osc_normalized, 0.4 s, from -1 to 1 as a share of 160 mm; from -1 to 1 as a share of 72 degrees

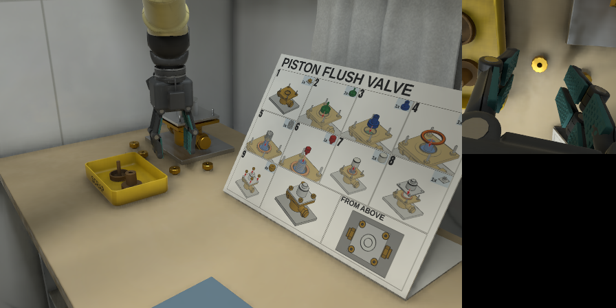R 749 98 69, -1 0 -100, 98 -21 -1, 58. Camera 333 -757 437, 51 77 -38, 83 -55 0

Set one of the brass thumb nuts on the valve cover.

[0.005, 0.008, -0.146, 0.000, 0.000, 0.000, 0.38]
